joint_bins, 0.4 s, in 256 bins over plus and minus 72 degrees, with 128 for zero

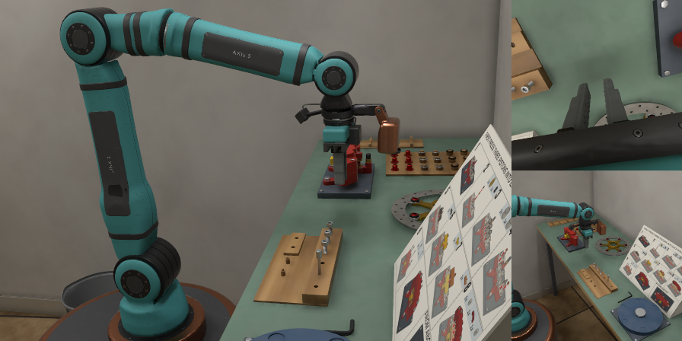R joints 8 -8 114 0 74 4, 563 -70 100, 0 1 -100, 20 98 1, 19. Camera 550 -1178 505, -15 94 -32, 99 12 -9

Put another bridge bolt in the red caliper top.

146 130 129 128 125 122 45
